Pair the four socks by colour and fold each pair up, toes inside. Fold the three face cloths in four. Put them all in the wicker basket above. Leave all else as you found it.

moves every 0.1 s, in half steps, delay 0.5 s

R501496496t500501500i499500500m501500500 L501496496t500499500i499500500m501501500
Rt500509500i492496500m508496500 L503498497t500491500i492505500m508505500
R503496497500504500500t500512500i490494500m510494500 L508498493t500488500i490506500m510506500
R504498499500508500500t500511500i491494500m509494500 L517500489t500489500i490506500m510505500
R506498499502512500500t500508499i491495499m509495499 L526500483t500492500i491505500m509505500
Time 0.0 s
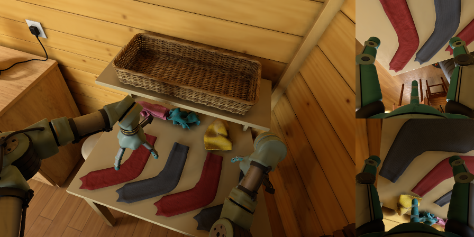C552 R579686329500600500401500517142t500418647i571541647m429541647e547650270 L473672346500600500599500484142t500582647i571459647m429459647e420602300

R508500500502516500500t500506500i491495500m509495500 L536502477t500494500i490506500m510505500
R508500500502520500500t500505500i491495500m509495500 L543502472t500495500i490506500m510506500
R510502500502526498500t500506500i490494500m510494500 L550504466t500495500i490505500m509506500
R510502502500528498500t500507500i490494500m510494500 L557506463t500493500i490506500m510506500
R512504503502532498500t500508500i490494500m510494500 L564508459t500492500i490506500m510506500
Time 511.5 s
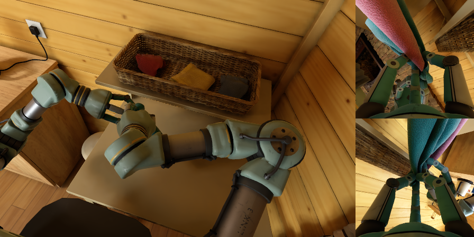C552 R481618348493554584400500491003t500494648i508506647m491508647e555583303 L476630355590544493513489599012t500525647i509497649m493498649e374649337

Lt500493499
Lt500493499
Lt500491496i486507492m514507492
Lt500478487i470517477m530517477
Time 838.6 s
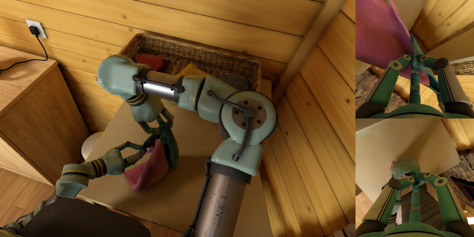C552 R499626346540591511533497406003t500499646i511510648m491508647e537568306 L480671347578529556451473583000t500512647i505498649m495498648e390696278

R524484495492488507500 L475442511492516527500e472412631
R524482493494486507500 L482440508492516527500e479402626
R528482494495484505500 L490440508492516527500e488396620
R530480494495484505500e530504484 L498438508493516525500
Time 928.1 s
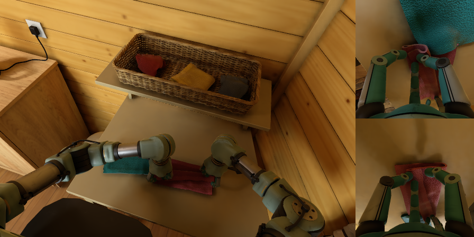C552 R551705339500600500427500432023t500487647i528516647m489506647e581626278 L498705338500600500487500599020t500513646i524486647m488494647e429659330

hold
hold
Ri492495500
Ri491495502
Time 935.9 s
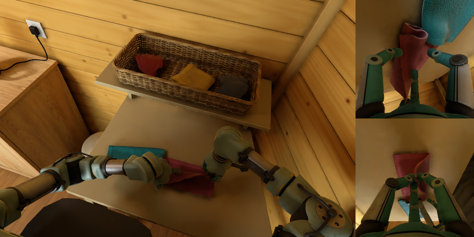C552 R548685333500600500427500432000t500494647i508506648m494501646e585613274 L504699337525591532438490578060t500538646i533481647m468481647e423669324

hold
hold
hold
Lm498499500
hold
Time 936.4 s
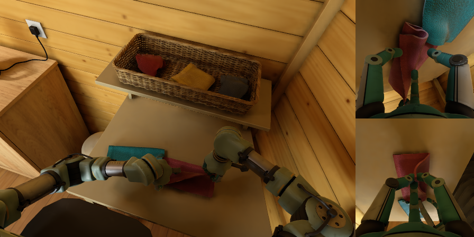C552 R548685333500600500427500432000t500494647i508506648m494501646e585613274 L504699337525591534437489577061t500538646i533481647m466480647e423669324

hold
hold
L501498496502494498500
L503498495502488498500
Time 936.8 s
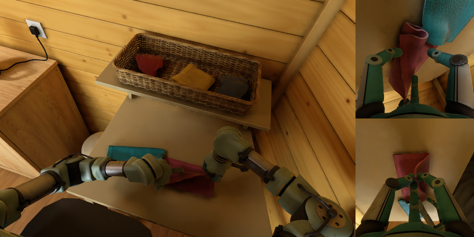C552 R548685333500600500427500432000t500494647i508506648m494501646e585613274 L504699337525591534437489577074t500538646i533481647m448470647e423669324

L508500491505480497500e525512477
L512500490507472497500
L517502487507466497500
L521502488507466497500
L523502489507470497500
L523504491507478497500
L522506494504486499500
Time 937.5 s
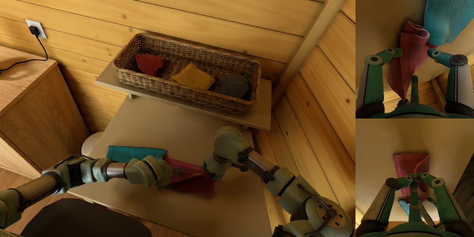C552 R548685333500600500427500432000t500494647i508506648m494501646e585613274 L505699337524590536432489573074t500538646i533481647m448470647e425670322

L523508499
L521508507
L518506510
L513504515
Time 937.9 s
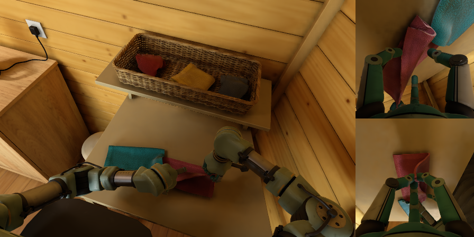C552 R548685333500600500427500432000t500494647i508506648m494501646e585613274 L508700336518588543420487559074t500538646i533481647m448470647e432673316

L509500516
L504496519
L502494521
L500496518
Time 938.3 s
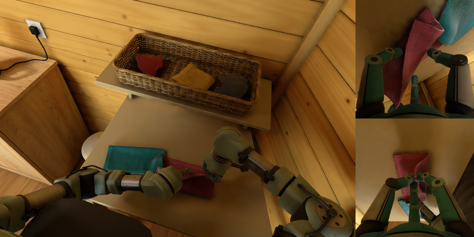C552 R548685333500600500427500432000t500494647i508506648m494501646e585613274 L512702335515587546417487553074t500538646i533481647m448470647e436672314

L499496514
hold
L499496504
hold
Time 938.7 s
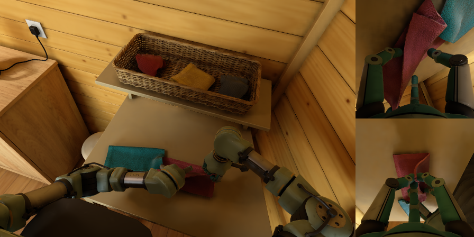C552 R548685333500600500427500432000t500494647i508506648m494501646e585613274 L514703338515587546417487554074t500538646i533481647m448470647e438670316

hold
hold
L494496499
L490496498
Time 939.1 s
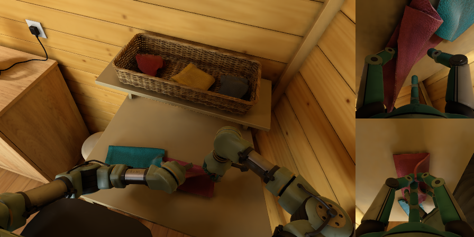C552 R548685333500600500427500432000t500494647i508506648m494501646e585613274 L514703341515587546417487554074t500538646i533481647m448470647e438669317

L485494501
L481492502
L479490504
L479490504
L479490502
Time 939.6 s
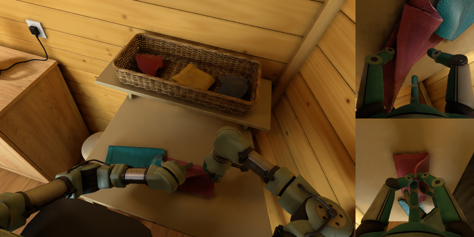C552 R548685333500600500427500432000t500494647i508506648m494501646e585613274 L515703341516587546417487554074t500538646i533481647m448470647e438669318

L479490502
L479488502
L479486504
L481486502
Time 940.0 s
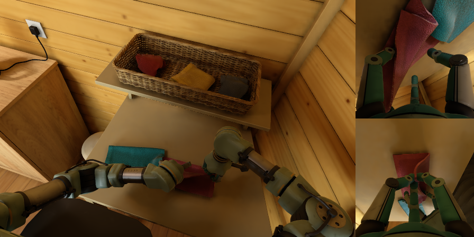C552 R548685333500600500427500432000t500494647i508506648m494501646e585613274 L512702342516587546417487554074t500538646i533481647m448470647e436669318

L481486502
L481488504
L481486504
L481486504
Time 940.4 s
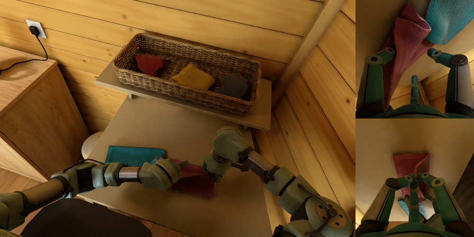C552 R548685333500600500427500432000t500494647i508506648m494501646e585613274 L509701343516587546417487554074t500538646i533481647m448470647e433670319

L483486502
L487488503
L489490502
hold
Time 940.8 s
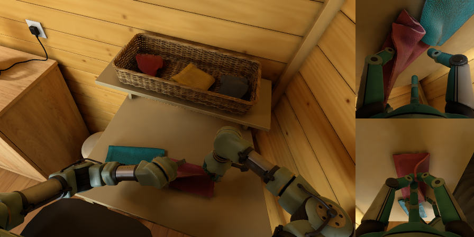C552 R548685333500600500427500432000t500494647i508506648m494501646e585613274 L506699343516587546417487554074t500538646i533481647m448470647e431670319

hold
hold
hold
L494496501
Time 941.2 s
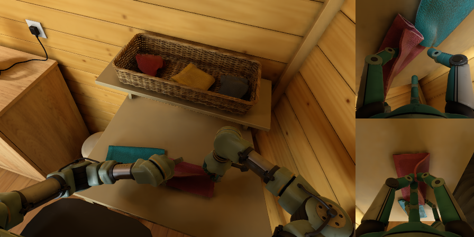C552 R548685333500600500427500432000t500494647i508506648m494501646e585613274 L504697344516587546417487554074t500538646i533481647m448470647e429671320

L491496504
L488496508
L486496509
L486496509
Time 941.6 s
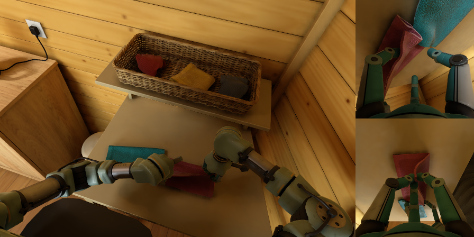C552 R548685333500600500427500432000t500494647i508506648m494501646e585613274 L503697344516587546417487554074t500538646i533481647m448470647e429671320

L486496507
L491496504
hold
hold
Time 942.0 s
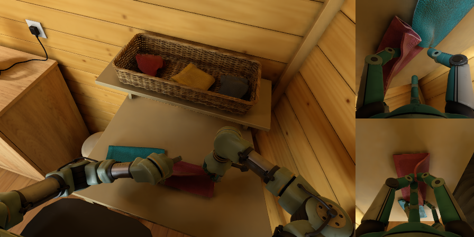C552 R548685333500600500427500432000t500494647i508506648m494501646e585613274 L502697345515587546417487554074t500538646i533481647m448470647e428671320

hold
Lt500483501i488506501m519511500
Lt500485503i491505503m515509503
Lt500483501i490506502m512507503
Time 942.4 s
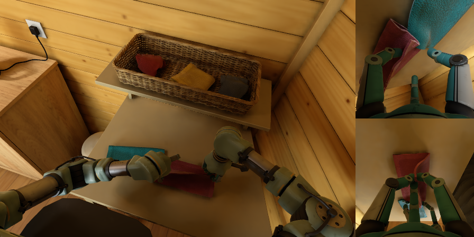C552 R548685333500600500427500432000t500494647i508506648m494501646e585613274 L501696347516587546417487554074t500538646i533481647m448470647e426670321

Lt500486498i488507499m512507502
Lt500489498i486508498m514508501
Li489506498m515509500
Lm515509498
Lm516509496
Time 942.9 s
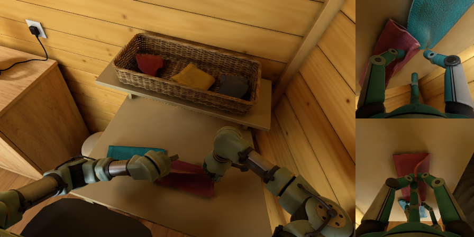C552 R548685333500600500427500432000t500494647i508506648m494501646e585613274 L501696347516587546417487554052t500526648i526485648m460477648e426670321

hold
hold
hold
hold
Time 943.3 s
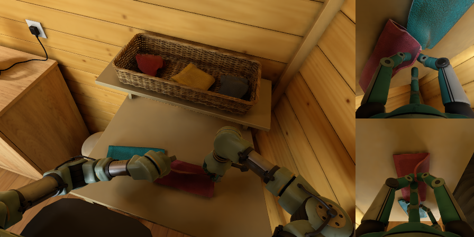C552 R548685333500600500427500432000t500494647i508506648m494501646e585613274 L500696347516587546417487554022t500512647i513493648m474485650e426670321

Lt500499500i498501500
Lt500495500i495503500m504503500
Lt500494500
Lt500494500i493504499m505503500
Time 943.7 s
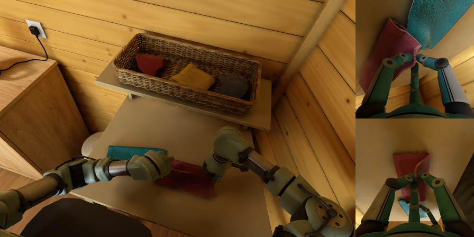C552 R548685333500600500427500432000t500494647i508506648m494501646e585613274 L501696347516587546417487554009t500512647i511494647m489493647e426670321

Lt500492498i496502498m507504498
Lt500496498m508505498
Lt500487493i485509491m514508492
Lt500475484i469519476m528516477
Lt500465474i458525458m539521460
Lt500464471i456527453m538519459
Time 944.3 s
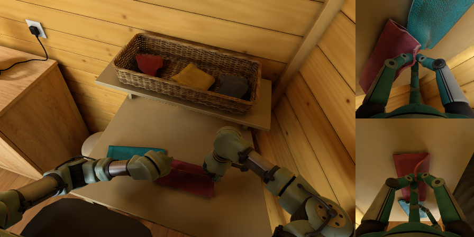C552 R548685333500600500427500432000t500494647i508506648m494501646e585613274 L501696347516587546417487554006t500510649i510494649m490494648e426670321

hold
hold
hold
hold
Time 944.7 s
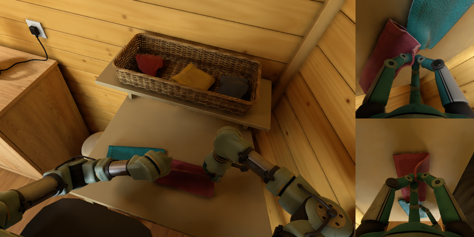C552 R548685333500600500427500432000t500494647i508506648m494501646e585613274 L501696347516587546417487554001t500507647i509493649m494499646e426670321

R500498500 L498494500496502501500
R502498502 L500490502491506504500
R505502505 L501484506484510509500
R507504508 L502478511479514514500
R510508510 L503474513474518517500t500465472
R512508513 L505474513470522518500
R511510515 L505476513470522518500
R511512517 L505482515470522518500e527440536
R510516519 L504492517472520514500e521444533
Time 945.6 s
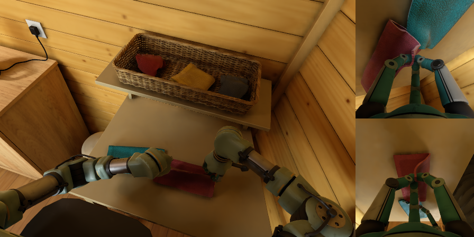C552 R549685333500600500427500432000t500494647i508506648m494501646e585613274 L501696347515590542418487556000t500506647i509492649m495499646e427669322

R510520521 L506500520475522511500e522456523
R511526523 L505508524477522509500
R511532525 L507514524478524508500
R511534525 L507518524478522508500
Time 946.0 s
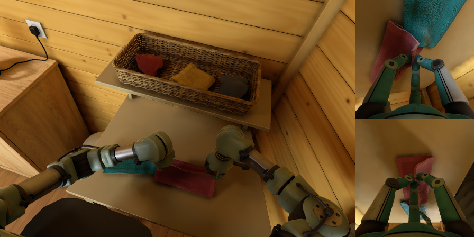C552 R551687335500600500427500432000t500494647i508506648m494501646e585614275 L502692349509596526426489567000t500506647i509492649m495499646e431661328

R509532524 L505518524480520506500
R508526520502500498500 L504516517485516505500
R505518515 L501512513489510504500
R501510506
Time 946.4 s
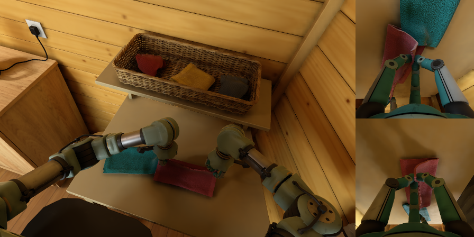C552 R553691339500600500427500432000t500494647i508506648m494501646e583617277 L503692352504599510436495577000t500506647i508492649m495499646e435654332

L498500502
R498498500 L497498497500502500500
hold
hold
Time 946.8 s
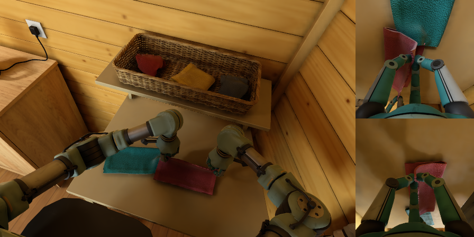C552 R555697343500600500427500432000t500494647i508506648m494501646e581621280 L504696356500600498446502584000t500506647i508492649m495499646e440651331

hold
R500500502 L498498502
R501504504 L499502504500502498500
R502510509 L502506509502506498500
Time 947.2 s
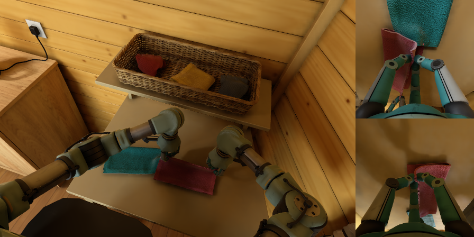C552 R555699344500600501427501432000t500494647i508506648m494501646e581622280 L504697357499600495448504585000t500506647i508492649m495499646e442650331

R504516511 L502512511502508498500
R503518513 L503514513502508498500
R503520513 L501516513
R502520511500500500500 L502516511502504500500
R500520508 L500516508
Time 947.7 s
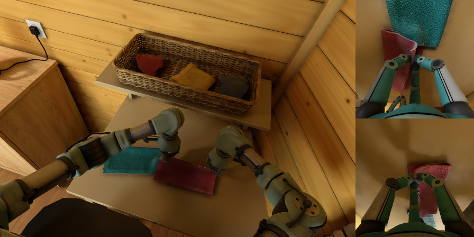C552 R556699345500600501427501432000t500494647i508506648m494501646e580622280 L505698357499600495448504586000t500506647i508492649m495499646e442650331

R501520506 L499516506
R501520504 L499518504
R499518504 L498516502
R497512503 L498512502
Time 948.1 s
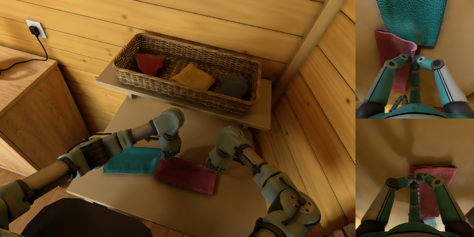C552 R557702347500600501427501432000t500494647i508506648m494501646e579624282 L506700360499600496452503588000t500506647i508492649m495499646e443650330

R498506502
hold
hold
hold
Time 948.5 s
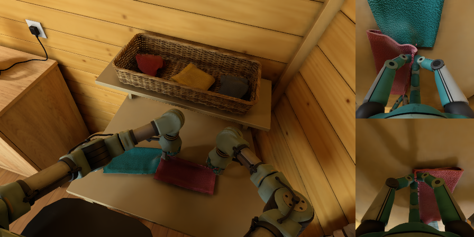C552 R557706348500600500427500432000t500494647i508506648m494501646e577627283 L506704361499600497453502588000t500506647i508492649m495499646e445650329

hold
hold
Rt500530476i462476461m535482464 L497496497t500470476i461526459m534517466
Rt500510490i481487482m517493485 Lt500489490i480515482m515506486
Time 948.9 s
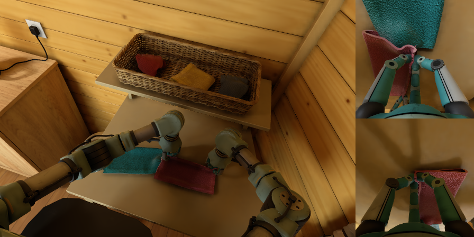C552 R557708349500600501427500432000t500494647i508506648m494501646e576628284 L506706362499600497453502588000t500506647i508492649m495499646e445650329

R498496498t500485498i507503496m491508498 L497494497t500514498i507499496m490492499
Rt500480500i518509499m481514501 L497494497502500498500t500523500i518493498m480486502
R498494498t500475502i520510501m478517503 L497492497t500524501i521492499m477483503
R496492499502500498500t500486502i515508502m484511503 Lt500514501i515493501m484489502
Rt500495501i505503501m494504501 L497492497502500498500t500503501i505497501m495496501
Rm500499500 L497492495502500498500
R498494498t500501500m501499500 L497492495504500499500m501501500
L497492497t500499500
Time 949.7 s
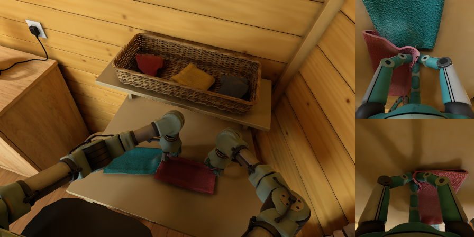C552 R557708349500600500427500432015t500483645i513508645m487506644e576628284 L506705362499600497453502588016t500518645i513491645m487494644e445650329

R498494498m501500500
hold
hold
hold
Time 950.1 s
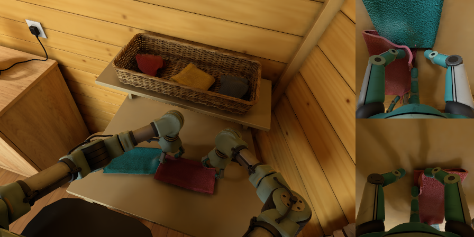C552 R557708349501600501427501432046t500469647i527516647m473516647e577628284 L506705362500600498453501588046t500531647i527485647m473484647e444651329

R498496502502502498500 L498494500502500498500
R497496505504502499500 L500494502505500497500
R496496509506506499500 L503492507507500497500
R495498513509508498500 L504492511509500496500
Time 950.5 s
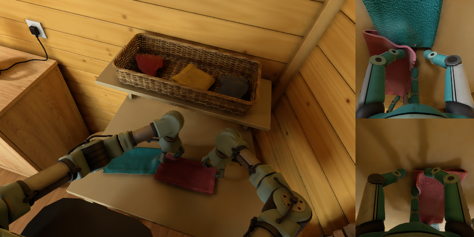C552 R557707349501600501427501432044t500470647i526515647m474515647e577628283 L506704362500600500453500588044t500530647i526485647m474485646e444651329

R494498517509510498500 L505492515511500496500
R494498517511510498500 L505492515513500497500
R496496518511508498500 L505494515513500497500
R501498516511508498500 L503496515511500496500
R501498516511508496500 L502500517511500496500
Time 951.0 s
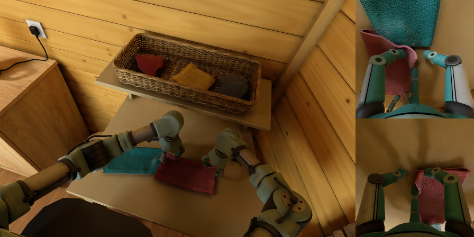C552 R557707350501600504426503433044t500470647i526515647m474515647e577628283 L507704363501600502453499588044t500530647i526485647m474485646e443651329

R500498518511508496500 L502502517511500496500
R500496518511506496500 L502502517511500496500
R501496516511506498500 L503502515509500496500
R501498513509506498500 L502500511509500498500
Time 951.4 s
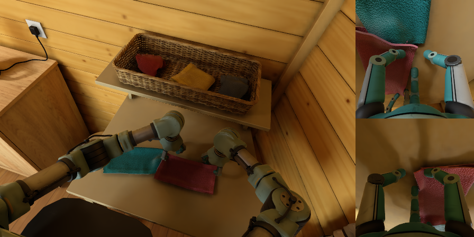C552 R557707354502600509422508438044t500470647i526515647m474515647e576628284 L508703366503600509453493588044t500530647i526485647m474485646e443651329

R500498508506504499500 L501500506
R499498504504502499500 L500498502504500499500
hold
hold
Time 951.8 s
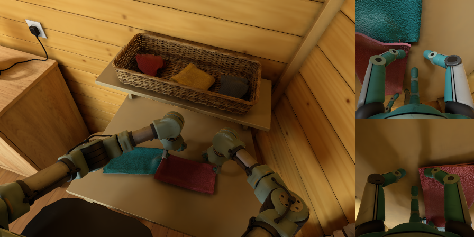C552 R557708357505599515420513441044t500470647i526515647m474515647e576629284 L509704369505599515453489587044t500530647i526485647m474485646e443651329

hold
R497490497500502500500t500496500i503502500m497502500 L497492497500498500500t500504500i503498500m497498500
R497484495t500488500i510506500m489506500 L495488497500496498500t500512500i510494500m490494500
R497478495502504500500t500485500i513507500m487508500 L495480495502494498500t500515500i513493500m487492500
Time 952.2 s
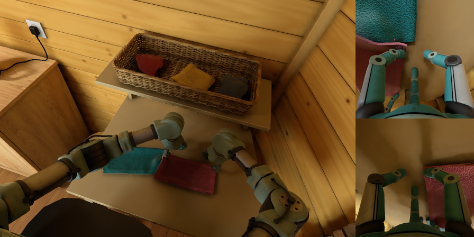C552 R558708359506598518419515444044t500470647i526515647m474515647e576630284 L510704371505598518452486587044t500530647i526485647m474485646e443651329

R497474493504506501500 L493478492503492497500
R498474491504510501500 L488474491501488496500
R497476487500514502500 L478474489497484495500
R498480483497518503500 L460472485495478493500i501499500
R497480477495522505500m499500500 L447474482493472492500
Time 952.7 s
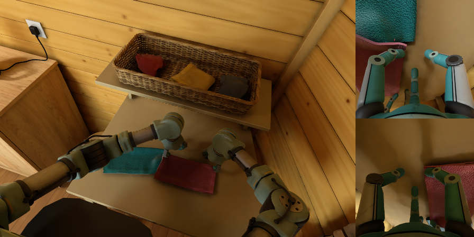C552 R558707359506598519418515444053t500465647i530517647m471517647e576629283 L510704371505598519452486587053t500535647i530483647m471483646e443651329

R498482473495524505500 L434476482491468492500
R498482471495526505500e510480492 L429482480490466492500
R498486471494528507500 L424488482491466494500
R498488471494528507500 L422496483491466496500e438526503
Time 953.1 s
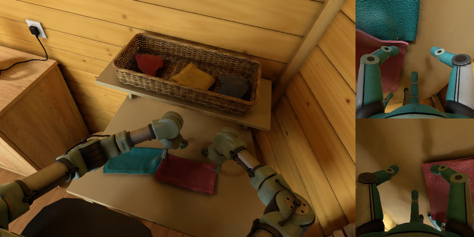C552 R558704358506598520416516449075t500454647i539522647m461523647e578627282 L508700370506598520446487583075t500545647i539478647m461477646e440652330

R496492471494528507500 L414500483490464498500
R496496471494528507500 L405504484488462497500
R496500471494530507500 L397506484488460499500
R496502471492534507500 L391506485488460499500
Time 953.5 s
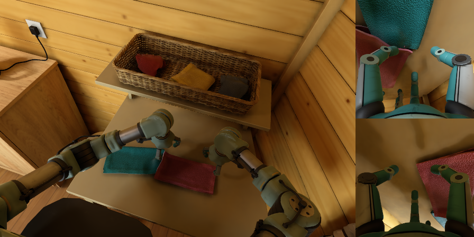C552 R557701354506598516409512460075t500454647i539523647m461523647e580625280 L499697367508598517433493573075t500545647i539477647m461477646e431656331

R497502469492536509500 L386508486488460499500e399506505
R495502468492536509500 L384510485488460499500e396506498
R495502468492534509500 L386510486488460497500e397504492
R494502470492534509500 L389510484488462499500e400500489
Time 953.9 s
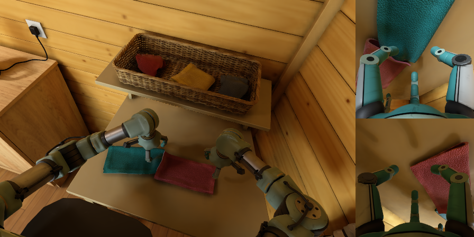C552 R557700349504599513404507475075t500454647i539523647m460523647e581623279 L486697364507599513419498558075t500545647i540477647m461477646e419661332

R496502471492532509500 L396510488488464497500
R498504473494532507500 L404510488490468500500
R497504477494528507500 L416508490492472500500
R496502479495524505500 L430506491492476500500
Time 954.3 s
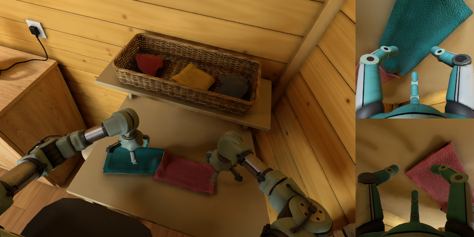C552 R557701344501600508400502494075t500454647i539523647m460523647e583622277 L468699362506600508408502538075t500545647i540477647m461477646e402662333

R497500485495516503500 L448504493494482499500
R499500487498512502500 L464502496496488499500
L478500497
hold
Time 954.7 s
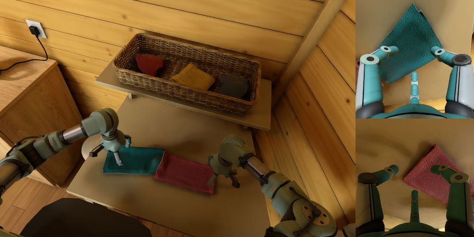C552 R556702339498600504401497513075t500454647i539523647m460523647e584622275 L450701360506600503402505518075t500545647i540477647m461477646e385662331

hold
hold
hold
hold
